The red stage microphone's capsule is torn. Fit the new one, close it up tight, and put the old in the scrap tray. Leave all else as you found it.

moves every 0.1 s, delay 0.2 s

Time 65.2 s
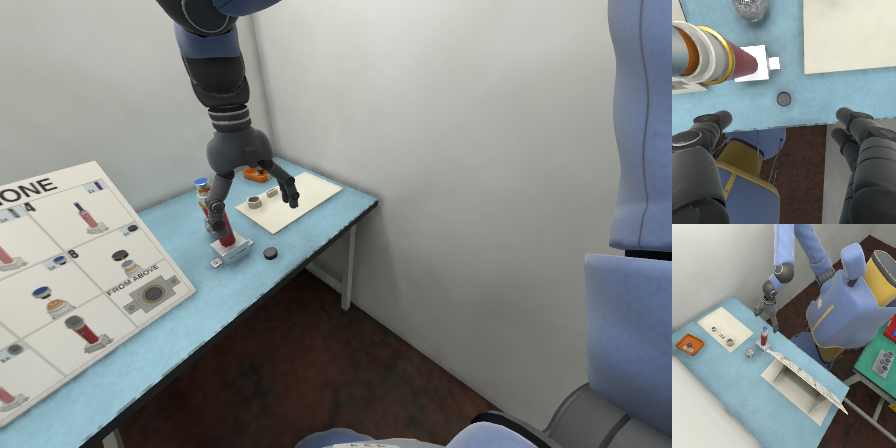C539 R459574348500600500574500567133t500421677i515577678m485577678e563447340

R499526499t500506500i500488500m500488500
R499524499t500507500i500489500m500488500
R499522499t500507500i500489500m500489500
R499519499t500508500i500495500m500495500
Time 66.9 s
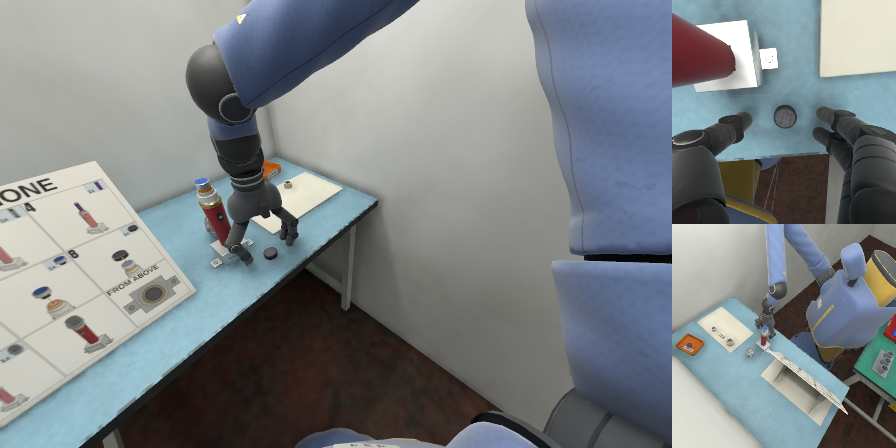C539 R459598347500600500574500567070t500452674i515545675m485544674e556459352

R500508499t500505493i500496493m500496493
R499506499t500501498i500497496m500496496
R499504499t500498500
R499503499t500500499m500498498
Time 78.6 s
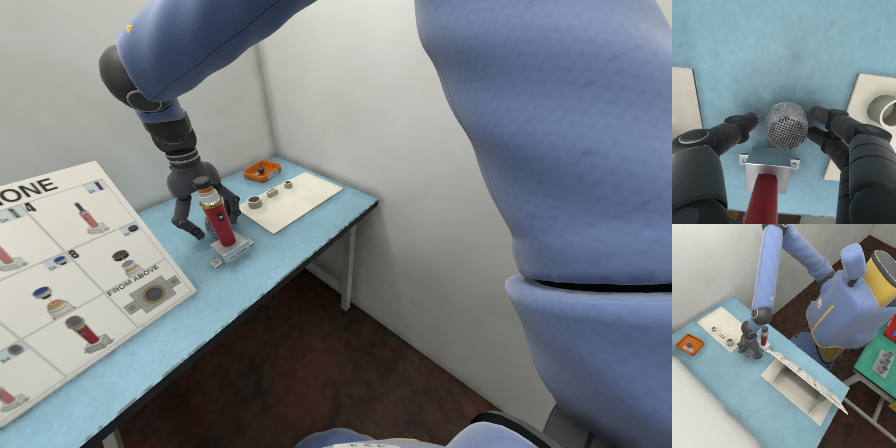C539 R418595368500600500559501581061t500457676i515540678m485541678e519463347

R500499499i500495500m500495500
Rt500505500i500495500m500495500
Rt500505500i500495500m500495500
R500499499500499500500t500505500i500495500m500495500
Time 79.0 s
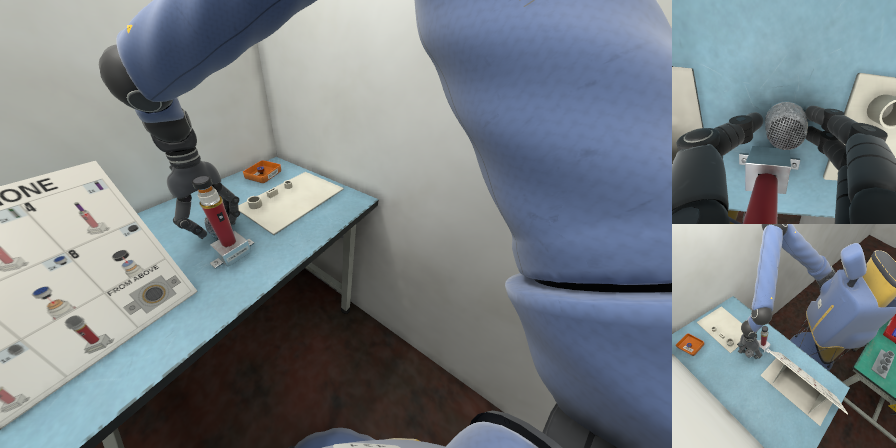C539 R418595368500600500559501581052t500462676i515536678m485537678e520462347

Rt500500501i500495500m500500501
Rt500506498i500495499m500496499
Rt500514496i500490498m500490498
Rt500521493i500486496m500485496
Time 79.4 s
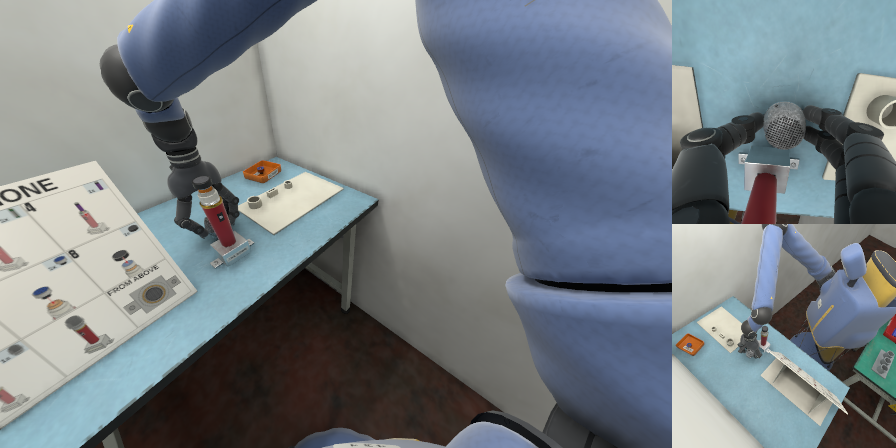C539 R418595368500600499558501582049t500463677i515534678m485535678e520462347

hold
Rt500520494i500484495m500485496
R499498499i500484496
R499493499
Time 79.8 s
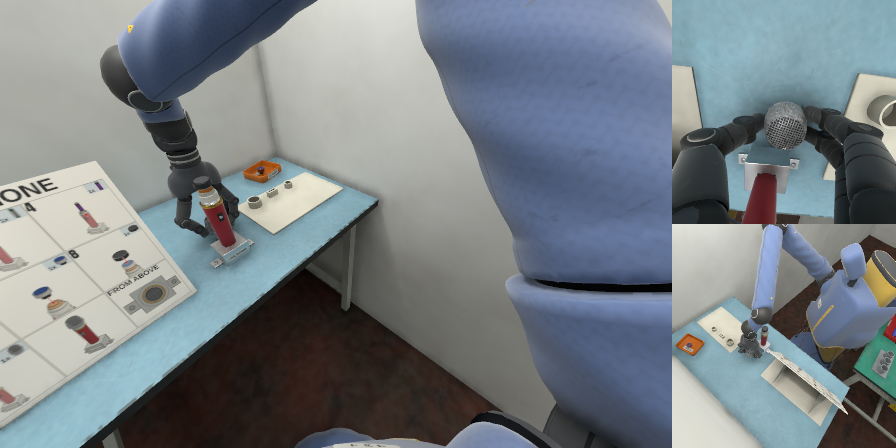C539 R418595368500600499558501582046t500465676i515533678m485534678e520462347

R500486499501499500500
R500477499
R500470499500499499500
R499461499500497499500
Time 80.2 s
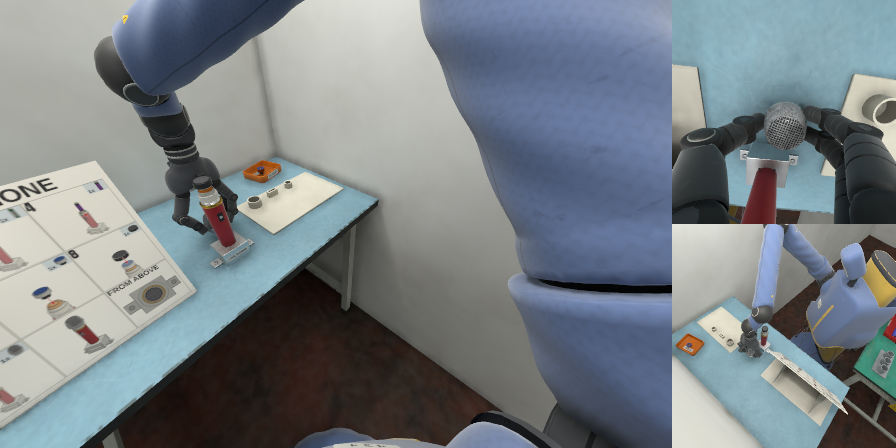C539 R418590367499600500557500582045t500465676i515533678m485534678e521460345

R499455499500494500500
R499449499500491500500
R500447499499490499500
R499447499500489499500
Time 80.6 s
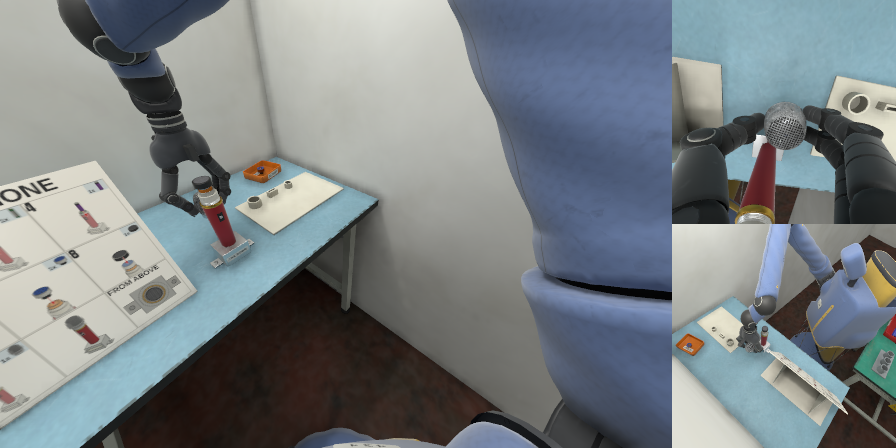C539 R418572368499600500550500587045t500465676i515533678m485534678e523450337

R499447499500489500500
R501447496500489500500
R505449492500489499500
R513458481500489499500
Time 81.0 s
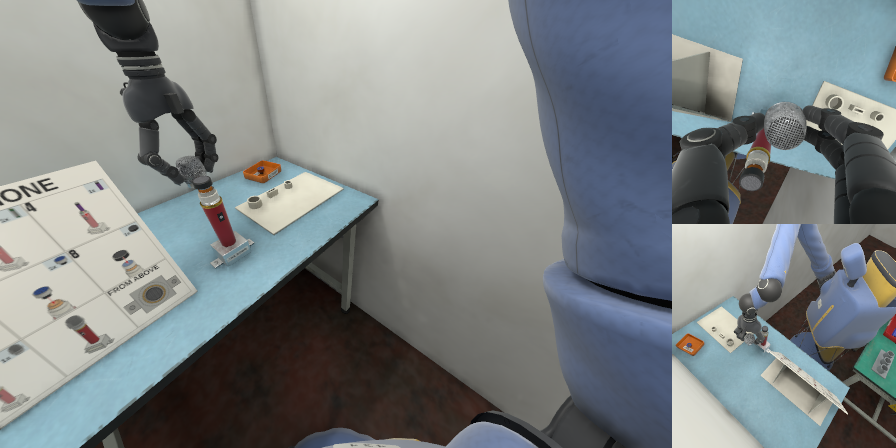C539 R419549367499600500535500594045t500465676i515533678m485534678e525439324

R522469471500490500500
R528483466500492500500
R528494466499495499500
R521506474499498499500
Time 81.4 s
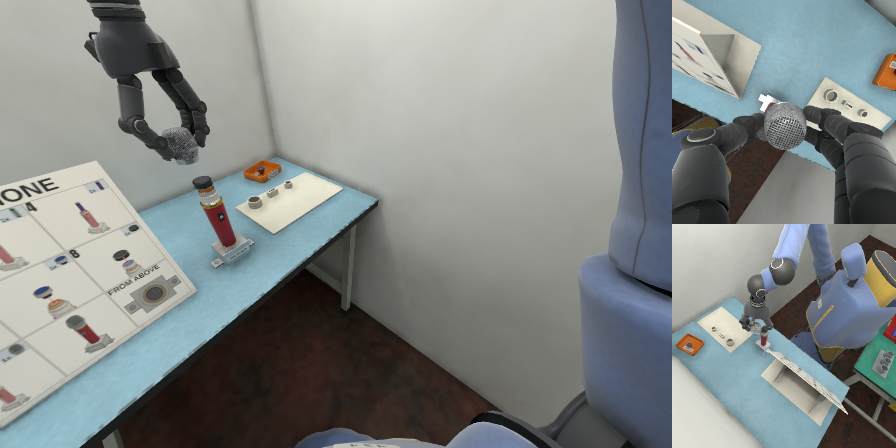C539 R427535357499600501521499598045t500465676i515533678m485534678e535430314

R513513483e515501504
R506511491
hold
hold
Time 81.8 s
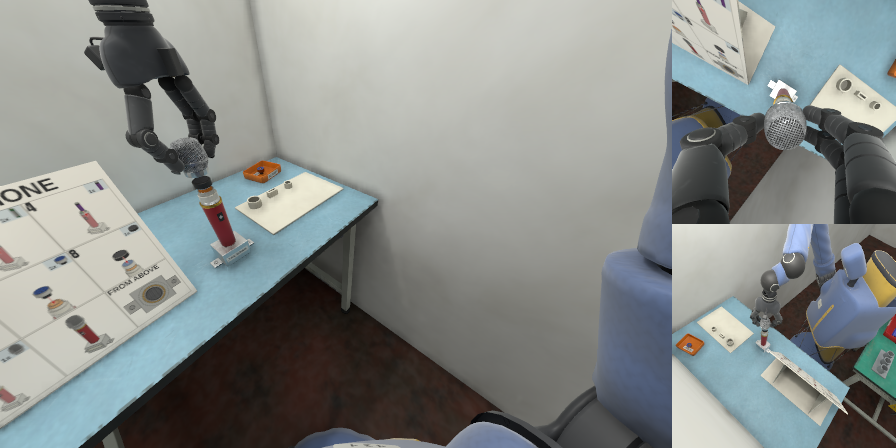C539 R434539349500600500519500598045t500465676i515533678m485534678e543429314

hold
R500507499
R500514500
R499518500
R499517499
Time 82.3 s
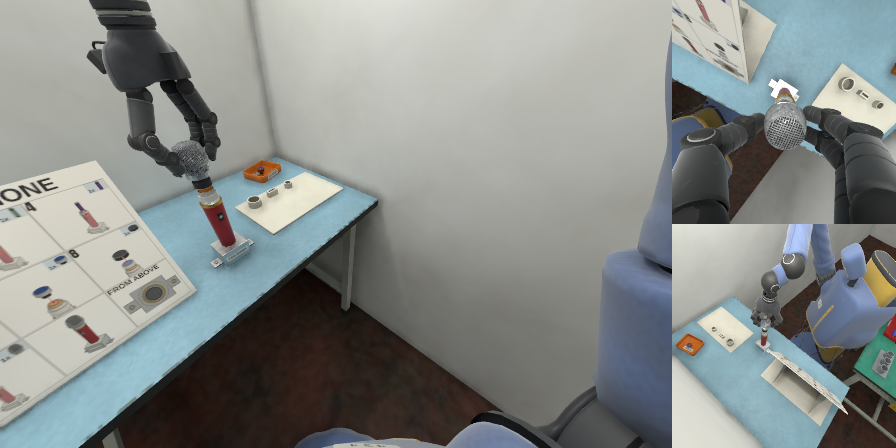C539 R434541349500600500519500598045t500465676i515533678m485534678e543430316

R499516498
R499515498
R499513499
R499509499
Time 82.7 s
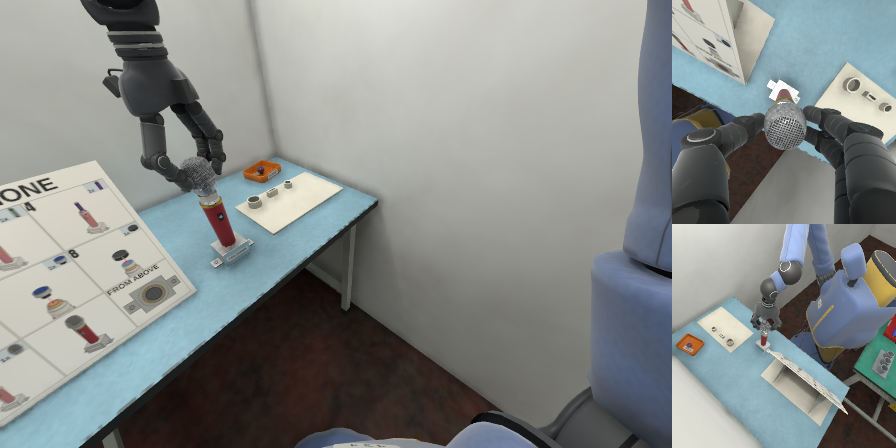C539 R434549349500600500519500598045t500465676i515533678m485534678e542433320

R499506499
R499504499
hold
R500501499500502500500
